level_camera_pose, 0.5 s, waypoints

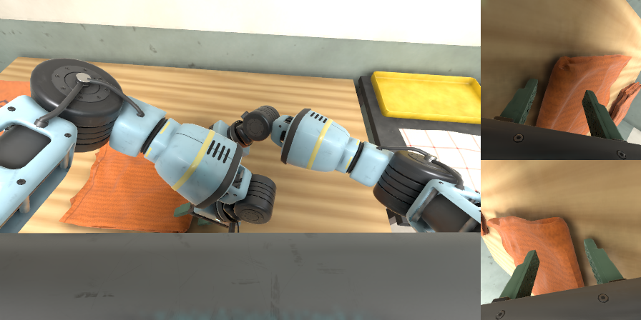R -98 534 366, -71 70 7, 70 71 -7, 60. L -120 533 179, -72 69 7, -69 -72 7, 60. Base. Head 0 57. Camera 571, 0 84 54, 100 0 0
R476634342429570507570571493060 L470633295428569507431428507060 B500500500 E500500

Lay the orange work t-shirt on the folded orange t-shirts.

R469634342429570507570571493060 L464633295
